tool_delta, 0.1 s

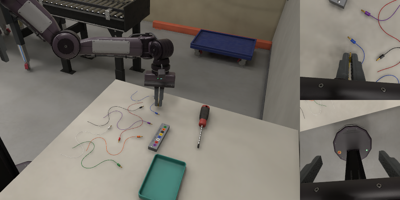R -401 309 504, 0 100 0, -55 0 -84, 110. L 43 597 729, -2 97 -26, -100 0 10, 5. Camera 624, 1 63 78, 100 -2 0

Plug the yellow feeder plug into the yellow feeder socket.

R500500500500500500500 L502495501506500475496
